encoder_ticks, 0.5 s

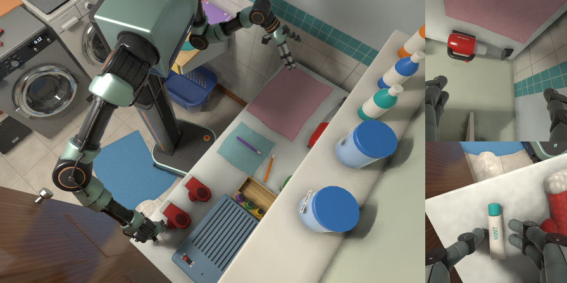R joints -40 61 76 70 -45 -72, 187 -623 886, -3 -4 -100, 55 83 -5, 33, tips 0 -25 146, 12 24 147, -12 25 147. L joints -1 1 136 0 -85 -89, 521 239 1219, 76 0 -64, -1 100 0, 126, tips 0 75 145, 12 -74 147, -12 -74 147. Torso joints 938. Base. Camera 433 -559 2033, -12 35 -93, 94 33 0
1596,2747,2910,2843,1531,1233,33,0,-25,146,12,24,147,-12,25,147,2041,2060,3593,2053,1078,1035,126,0,75,145,12,-74,147,-12,-74,147,938,0,0,2048

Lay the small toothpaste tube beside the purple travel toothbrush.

1615,2725,2896,2818,1524,1221,33,0,-25,146,12,24,147,-12,25,147,2041,2059,3593,2053,1078,1035,126,0,75,145,12,-74,147,-12,-74,147,938,0,0,2048
